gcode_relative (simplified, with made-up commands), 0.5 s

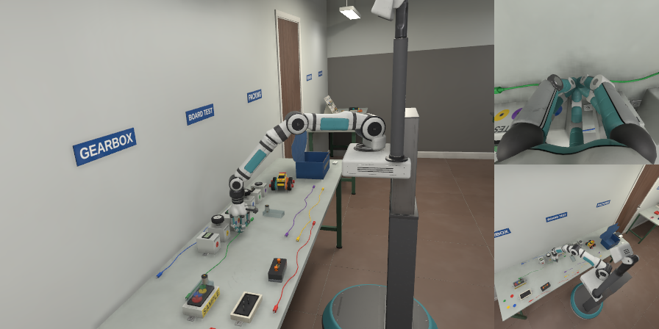R 660 275 31, 0 0 -100, 88 47 0, 3, tips 0 -9 146, 9 -2 146, 6 8 145, -6 8 145, -9 -3 146. Base. Camera -27 1761 843, 37 -89 -28, -93 -36 -8

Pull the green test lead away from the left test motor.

G91 G1 X-39.1 Y7.0 Z44.3 A0.0 B0.0 C0.0 S0.0
